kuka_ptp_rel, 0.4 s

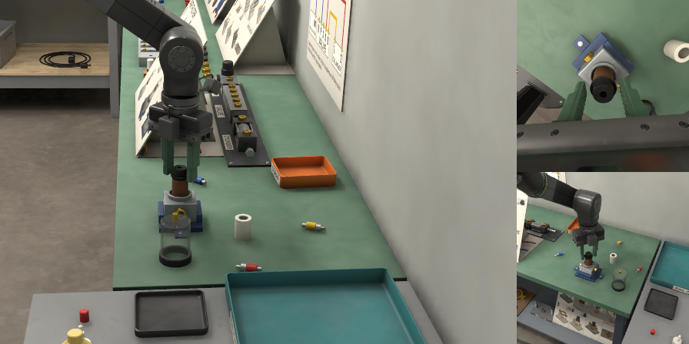R joints 5 35 89 0 55 127, 528 -105 104, 0 0 -100, 74 -67 -1, 43. Torso joints 466. Base. Camera 395 -1542 752, 17 90 -41, 98 -17 4

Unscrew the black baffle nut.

PTP_REL {A1 -0.13, A2 -0.07, A3 0.16, A4 -0.34, A5 -0.24, A6 36.34}
